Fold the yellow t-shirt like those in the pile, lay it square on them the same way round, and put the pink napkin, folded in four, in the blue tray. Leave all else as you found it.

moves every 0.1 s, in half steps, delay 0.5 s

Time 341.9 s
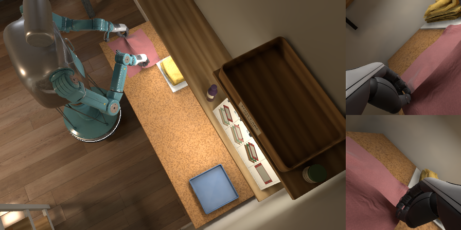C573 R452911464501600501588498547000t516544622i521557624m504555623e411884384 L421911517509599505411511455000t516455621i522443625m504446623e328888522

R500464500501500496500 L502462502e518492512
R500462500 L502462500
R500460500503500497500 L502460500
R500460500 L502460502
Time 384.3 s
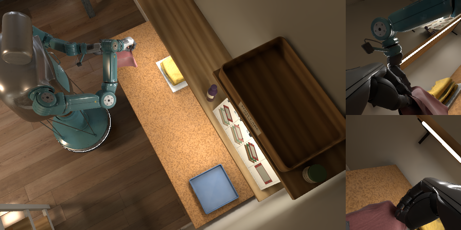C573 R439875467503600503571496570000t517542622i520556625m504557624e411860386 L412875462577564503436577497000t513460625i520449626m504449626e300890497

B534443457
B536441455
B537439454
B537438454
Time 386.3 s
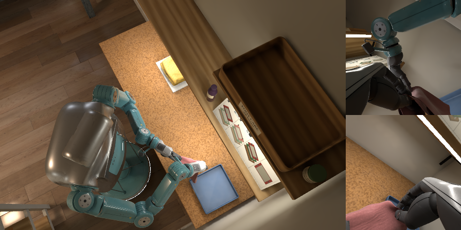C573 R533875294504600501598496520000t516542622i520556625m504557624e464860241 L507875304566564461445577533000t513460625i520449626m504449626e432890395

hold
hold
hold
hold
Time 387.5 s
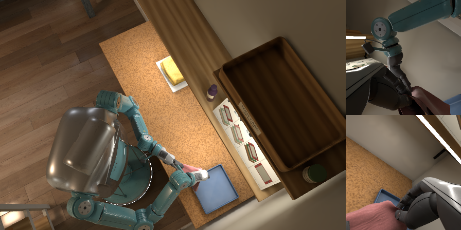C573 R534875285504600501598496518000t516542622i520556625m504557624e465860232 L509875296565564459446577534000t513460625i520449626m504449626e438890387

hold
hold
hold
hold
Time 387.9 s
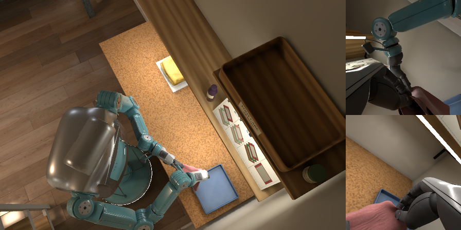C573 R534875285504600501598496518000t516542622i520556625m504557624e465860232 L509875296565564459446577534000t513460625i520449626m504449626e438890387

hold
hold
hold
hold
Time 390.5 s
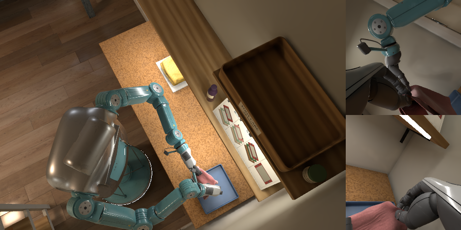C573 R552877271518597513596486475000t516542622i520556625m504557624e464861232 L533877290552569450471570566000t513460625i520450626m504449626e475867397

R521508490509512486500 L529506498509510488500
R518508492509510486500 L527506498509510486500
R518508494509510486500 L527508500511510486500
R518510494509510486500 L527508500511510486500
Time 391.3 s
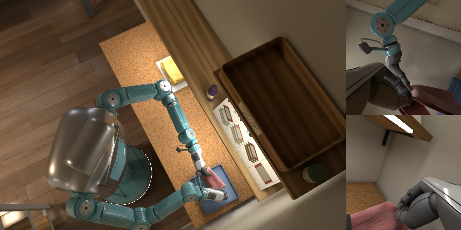C573 R561879267537591521587475458000t516542622i520556625m504557624e460866234 L545879290556567451493563577000t513460625i520450626m504449626e486854396

R511508496507506489500 L518506500507506489500
R511506496506506491500 L518504502506506491500
R509504496506506493500 L514504501506504493500
R507504497503504495500 L510502500505504495500
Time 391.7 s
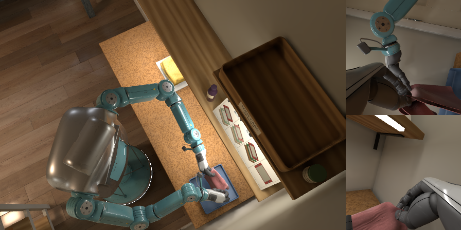C573 R565881266547585524581470449000t516542622i520556625m504557624e459868236 L551881290559564452504557582000t513460625i520450626m504449626e490849394

R504502499
L502500500
hold
hold
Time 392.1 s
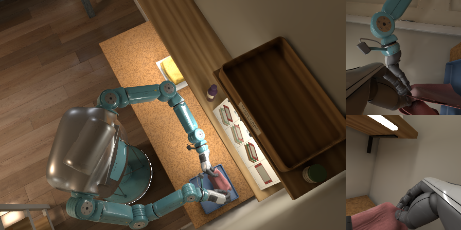C573 R568882266555580526576466444000t516542622i520556625m504557624e458870238 L555882290562562452513552584000t513460625i520450626m504449626e492845391

hold
hold
hold
hold
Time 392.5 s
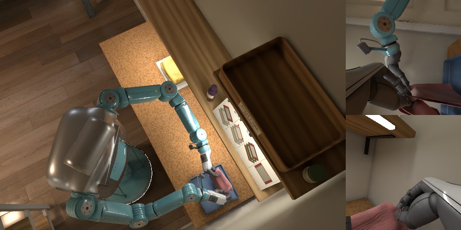C573 R569883265557578526574466442000t516542622i520556625m504557624e457870239 L556883290562562452516550585000t512460625i520450626m504449626e493844390

hold
hold
hold
hold
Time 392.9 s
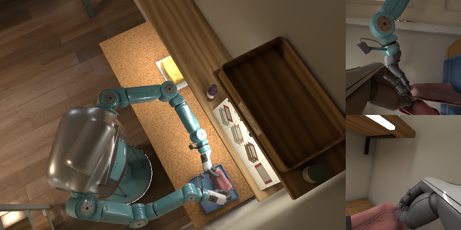C573 R569883265557578526574466442000t516542622i520556625m504557624e457870239 L557883290562562452515550585000t512460625i520450626m504449626e493844390

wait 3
R504500501500502498500 L504500501
R510500502 L509500504500500498500
R513502505 L513502505
R517500506502500498500 L517502506500500498500
R519502506e515486505 L519500508
R521500509502500498500 L521500509500500498500
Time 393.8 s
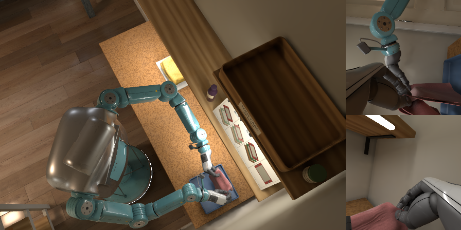C573 R569883265557578526574466442000t516542622i520556625m504557624e457870239 L557883290562562452515550585000t512460625i520450626m504449626e493844390

R523500509501500496500 L523502509503500497500
R523500507 L523502509
R521502507502502498500 L521500509501500496500
R519502508502502498500 L519502508
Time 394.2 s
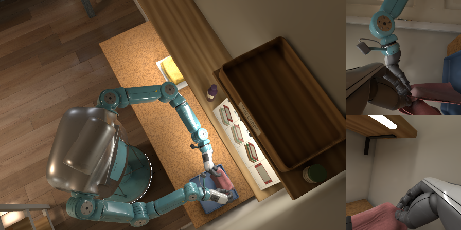C573 R572883266558577527573465441000t516542622i520556625m504557624e459869240 L559883291563561453516550585000t512460625i520450626m504449626e493844389

R517502508 L515502507502500498500
R513502505500500498500e510486502 L513502505502500498500
R508504502503500497500e507488495 L508504502
R504506499e504494493 L504508501500498498500
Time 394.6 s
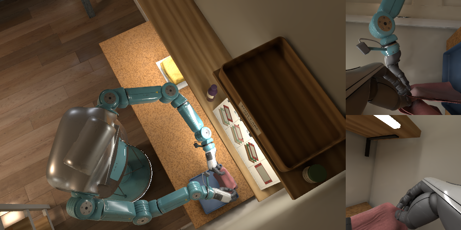C573 R576883268559576527572465441000t516542622i520556625m504557624e462866243 L564883292564561453517548586000t512460625i520450626m504449626e494842387

R502510500500500498500e502498498 L503510503501498496500
R502512502500500498500 L503512503
R503512503 L502510502500500498500
R502512500502500498500e502498498 L500512502502500498500
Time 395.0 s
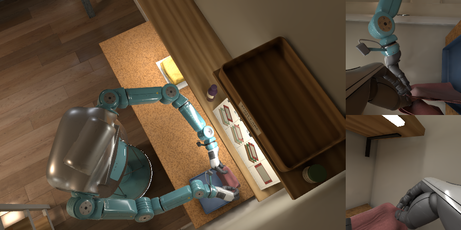C573 R580883270560575528572465440000t516542622i520556625m504557624e465863245 L567883294565560454518547586000t512460625i520450626m504449626e495842385

R502512500e501498494 L502512500502500498500
R500512498501500496500e499500494 L500512500502500498500
R497510497501500496500e495506493 L496510499503500497500
R491508496501500496500 L491508496503502497500
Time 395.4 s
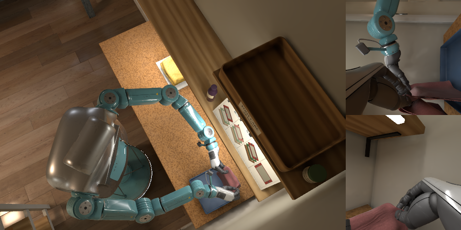C573 R581885270562573528571464439000t516542622i520556625m504557624e465862245 L568885294567559454518547587000t512460625i520450626m504449626e494844384

R485508493503500497500 L485508493503502497500
R482508490503500495500 L484506490503502495500
R480508487503500495500 L479506491503502495500
R480508489503500495500 L479508491505502495500
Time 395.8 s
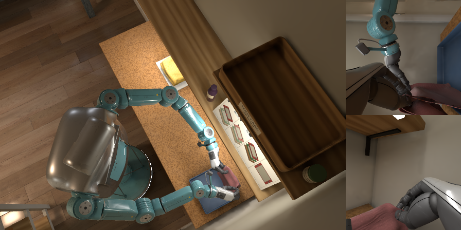C573 R581888270563572529570464439000t516542622i520556625m504557624e465862244 L569888294567559455519545587000t512460625i520450626m504449626e494845384

R482506490 L479508491
R482506490501500496500 L482506490503500497500
R483506492501500496500 L485504493503500497500
R487504493503500497500 L489504495
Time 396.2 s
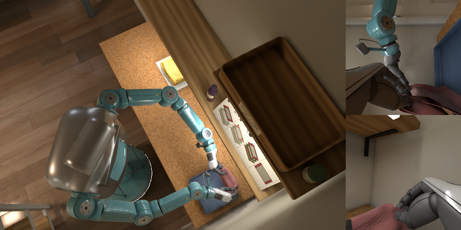C573 R578889269565570530569462438000t516542622i520556625m504557624e462866242 L566889293568558455521543588000t512460625i520450626m504449626e494847384

L495502497502502498500
L498500500
L500498500500500500500
hold
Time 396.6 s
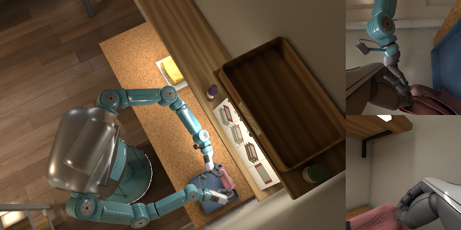C573 R574891267567567531568461438000t516542622i520556625m504557624e458870239 L562891291570557456523540589000t512460625i520450626m504449626e492848385

hold
hold
hold
hold
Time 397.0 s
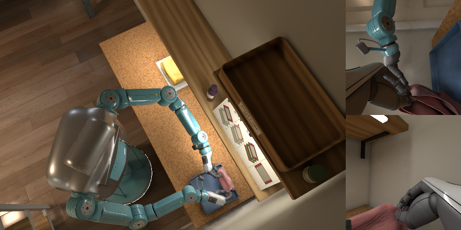C573 R573891266568566532567461437000t516542622i520556625m504557624e456872237 L561891290570556457524538589000t512460625i520450626m504449626e492848385

hold
hold
hold
R497500497 L496500499
R493500496 L493500496
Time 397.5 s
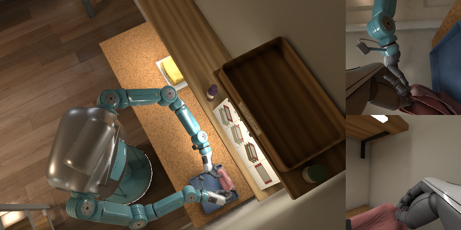C573 R573891266568566532567461437000t516542622i520556625m504557624e456872237 L561891290570557457524538589000t512460625i520450626m504449626e492848386

R487498493500500498500 L487498495502502498500
R485496493 L485496493
R484496490500500498500 L483494492
R482496490500500498500 L482496490502500498500
R480498489500500498500 L480496489504502499500
R482496490500500498500 L479496491
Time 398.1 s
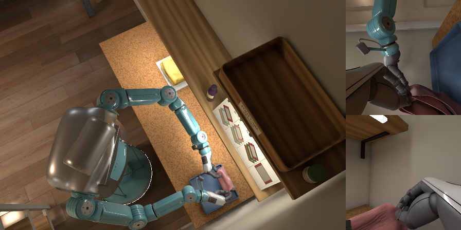C573 R572891265568566532567461437000t516542622i520556625m504557624e455872237 L560891290570557457524538589000t512460625i520450626m504449626e492849386

R483496492500500498500 L483496492
R485498493500500498500 L485498493502502498500
R487498493 L487498493
R491498494e493500486 L491496496
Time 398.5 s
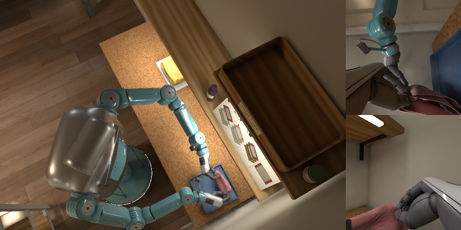C573 R569890264569564533567460437000t516542622i520556625m504557624e452874234 L556890288570556457525537590000t512460625i520450626m504449626e492848387

R495500497 L494498499
hold
R500500500
hold
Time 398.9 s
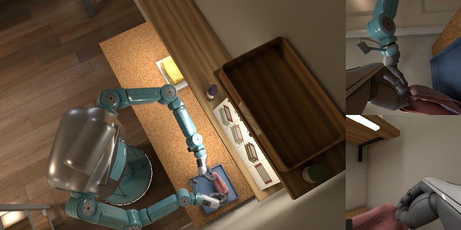C573 R565889262570563533566459437000t516542622i520556625m504557624e449876231 L553890286570557457526535590000t512460625i520450626m504449626e492848387

hold
hold
hold
hold
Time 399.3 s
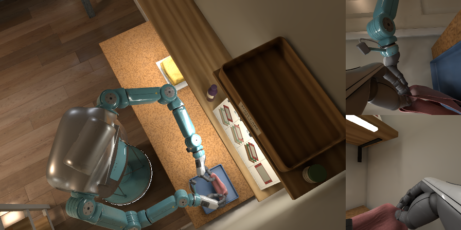C573 R564889261570563533566459437000t516542622i520556625m504557624e448876229 L551889285570557457527534590000t512460625i520450626m504449626e492848388

hold
hold
hold
R506496501 L506496501
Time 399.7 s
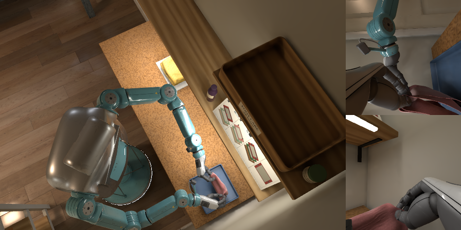C573 R564889261570563533566459437000t516542622i520556625m504557624e448876229 L551889286570557457527534590000t512460625i520450626m504449626e492848388

R511494505 L509494504
R515490507 L515490507
R519488508 L518488510500498500500
R523486509 L522486511
R522488511 L524488511498498500500
R523490509 L522490511
R523492509 L521492509
R521494509 L521494509
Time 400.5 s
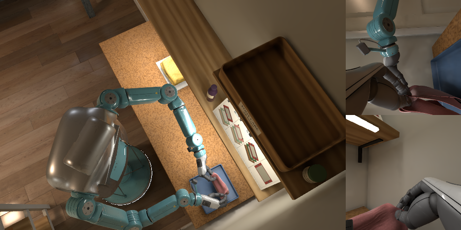C573 R566888262570563533566459437000t516542622i520556625m504557624e450875231 L553888286570557457527534590000t512460625i520450626m504449626e493846387

R521498509 L520498511
R520500511 L520502511498498498500
R522500511 L522502511
R522502511 L522502511
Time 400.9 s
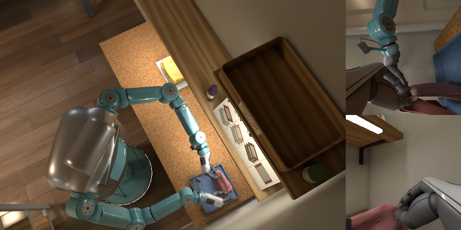C573 R570886264570563533566459437000t516542622i520556625m504557624e454873234 L558886289571556458526535590000t512460625i520450626m504449626e494844387

R522500511 L522498511
R520500511 L520500511498498500500
R520500511 L520502513
R520500511 L518502510
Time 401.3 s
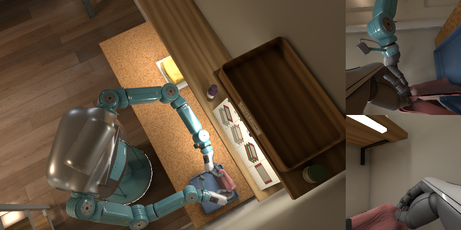C573 R575885266570563533566459437000t516542622i520556625m504557624e458870237 L562885291571556458526536590000t512460625i520450626m504449626e494843386

R519500508 L518500510
R517500508e516480512 L516500510
R513502507e515478507 L515502507498498500500
R511500507e513480507 L511502505
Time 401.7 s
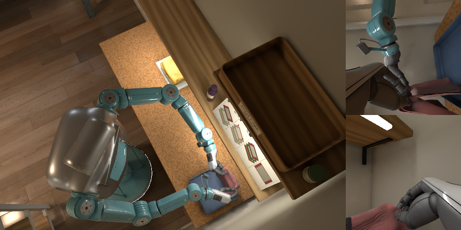C573 R579885268570563533566459437000t516542622i520556625m504557624e461867242 L567885293572555458525536590000t512460625i520450626m504449626e495843385

R509500504e511484507 L509502504
Re506492499 L503502503
R500504500
R497504497e498500489 L496504499
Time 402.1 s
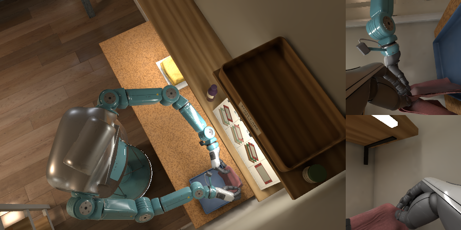C573 R583885271570563533566459437000t516542622i520556625m504557624e465863246 L571885295572555458525537590000t512460625i520450626m504449626e495842384

R493506496e497502485 L494504499
R493504496 L493506496
R493506496 L493506496
R493506494 L493504496
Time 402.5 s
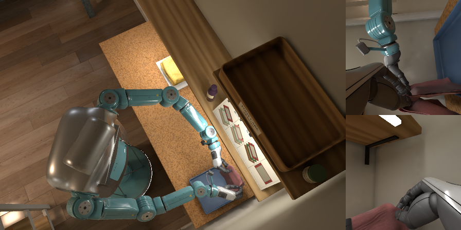C573 R585885272570563533566459437000t516542622i520556625m504557624e467860247 L573886296573554458524537590000t512460625i520450626m504449626e495843382

R491506494 L493504496
R489504493 L489504495
R487504493 L487504495
R487502493 L485502493502502500500
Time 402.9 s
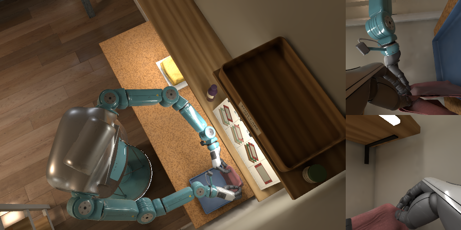C573 R584886271570563533566459437000t516542622i520556625m504557624e467860244 L572887295573554458524537590000t512460625i520450626m504449626e495844383

R485502493 L485502493
R483502492 L483502492
R482504490 L481504492502502500500
R484502490 L483502492
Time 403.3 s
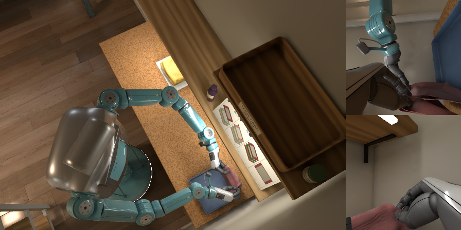C573 R582888270570563533566459437000t516542622i520556625m504557624e465862242 L570888294573554458524537590000t512460625i520450626m504449626e494845383

R482504490 L484502490502502502500
R483502492 L481504492
R482504490 L481502492502502500500
R482504490502500498500 L481504492
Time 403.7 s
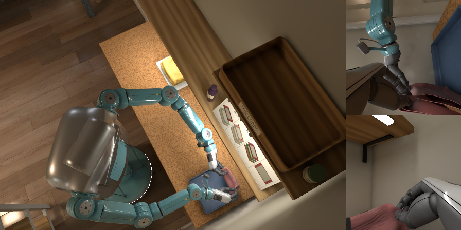C573 R579888268570563533566459437000t516542622i520556625m504557624e462865239 L567888293572555458525537590000t512460625i520450626m504449626e494845384

R482506490 L482506490502502498500
R482510490500500498500 L482508490
R482510490501500496500e483510484 L480508489502502498500
R480512489501500496500 L479510491505502497500
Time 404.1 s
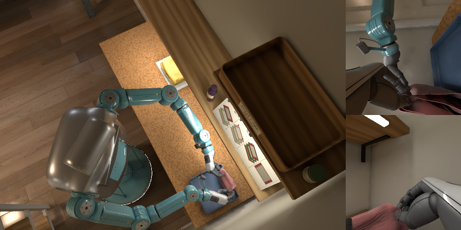C573 R575889266570563533566459437000t516542622i520556625m504557624e459868235 L563889291571556457526536590000t512460625i520450626m504449626e494845385

R479510491503500497500 L480512489505502497500
R482510490503500497500 L481512492505500497500
R482512490503500497500 L482510490503502497500
R482514490501500496500 L481512492505502497500
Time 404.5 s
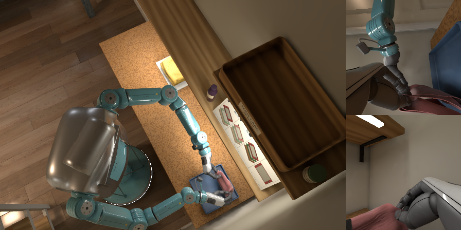C573 R571890264571562533566459437000t516542622i520556625m504557624e456871232 L559890289571556457527534590000t512460625i520450626m504449626e493846386

R482514490503500495500 L480514489505502497500
R482516490503500495500 L480514489505502497500
R482516490503502495500 L482516490505502497500
R481518492503502497500 L481516492507502497500
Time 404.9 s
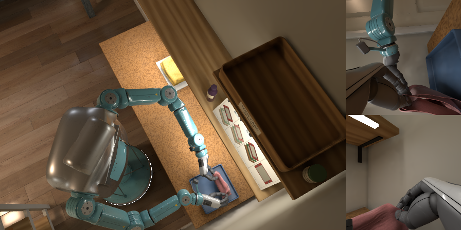C573 R567892262572560534565459436000t516542622i520556625m504557624e451873229 L555892287572556458528531591000t512460625i520450626m504449626e492848386

R483516492503500497500 L483516492507502497500
R487512493503500497500 L485512493505502497500
R489510493503502497500 L489510495502502498500
hold
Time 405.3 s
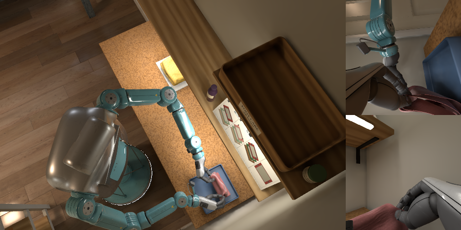C573 R563895260574557536563458435000t516542622i520556625m504557624e447877228 L551895285573555459531527591000t512460625i520450626m504449626e492850385

R498502500
L500500500
hold
hold
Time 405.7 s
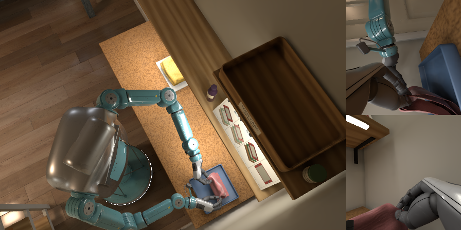C573 R560898258576554536562457434000t516542622i520556625m504557624e442879228 L548898283573555460532523592000t512460625i520450626m504449626e491851384

hold
R498504498 L498504500
R495508497 L495506497502500500500
R491510494500500502500 L491510496
R489512493 L489512493
R487516493 L487516493500502502500
R487516493 L487516495
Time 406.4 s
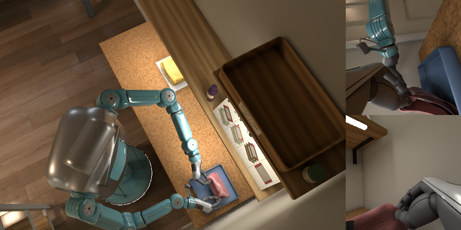C573 R559899258577553536561457433000t516542622i520556625m504557624e441880228 L547899283573555460533523592000t512460625i520450626m504449626e491851384

R487516493500500502500 L487516495502500502500
R487514493 L487516493502500502500
R489516493 L487516493
R491516496 L489516495500500502500
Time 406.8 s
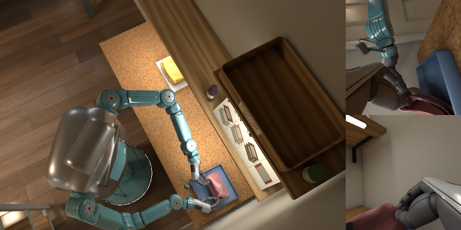C573 R558901257576554536561458433000t516542622i520556625m504557624e440881227 L545901282573556460533522592000t512460625i520450626m504449626e491853383

R491516496498500502500 L491516496
R491514496 L491516496
R491514494500500502500 L491514496
R493514494 L493514496500500502500
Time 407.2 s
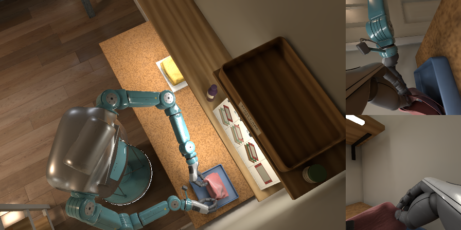C573 R555904256576554536562458433000t516542622i520556625m504557624e437882226 L543904280572557460533522592000t512460625i520450626m504449626e490855382

R495512497 L495512497
R497510497 L494510499
hold
R498502500
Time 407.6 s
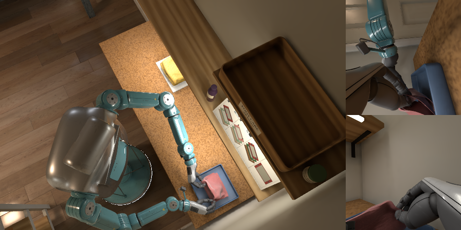C573 R553907255575555535562458434000t516542622i520556625m504557624e435883226 L540908279571558460533523592000t512460625i520450626m504449626e488858381

hold
hold
R498502498500500502500 L498502500
R497504497 L497502497500500502500
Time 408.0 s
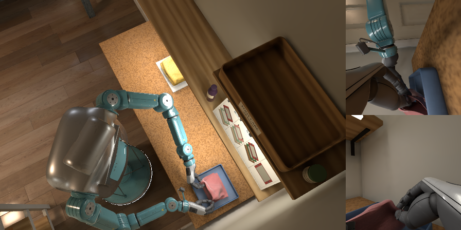C573 R551910254575556535562458434000t516542622i520556625m504557624e434884227 L539910279571558460533523592000t512460625i520450626m504449626e487860381

R493504496500502502500 L493504496
R491506496499502504500 L491506496499500504500
R489506493 L489508495
R489506493501500504500 L489508493499500504500
R491506494501502504500 L489506493
